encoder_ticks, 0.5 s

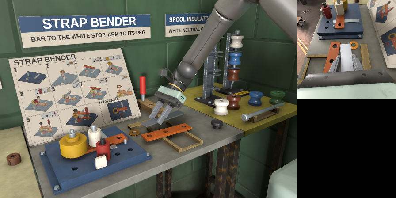R joints -4 43 2 100 -123 -53 -132, 557 203 50, -5 69 -72, 100 8 0, 37. Torso joints 528. Camera -101 646 404, 80 -50 -33, -54 -84 -2
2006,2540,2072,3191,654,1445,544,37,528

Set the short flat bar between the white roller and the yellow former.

1948,2463,2117,3289,853,1649,623,0,529
